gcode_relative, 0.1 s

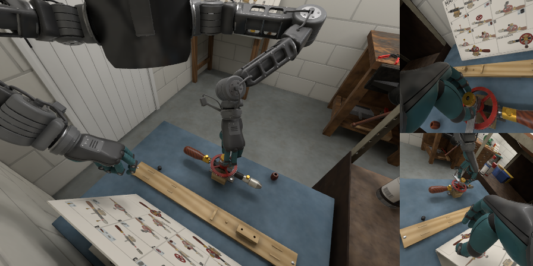R 485 -125 193, 0 0 -100, 18 98 0, 42, tips 15 18 124, 24 76 125, 6 76 125, -10 40 66. L 463 199 120, 0 -1 -100, -100 8 0, 31, tips 14 -24 124, 24 -70 125, 6 -70 125, -10 -40 66. Base. Camera 785 28 614, -66 16 -73, 23 97 1

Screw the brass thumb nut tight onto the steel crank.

T2 G91 G1 X0.0 Y0.0 Z0.0 A-0.2 B-0.1 C11.9 S31.1
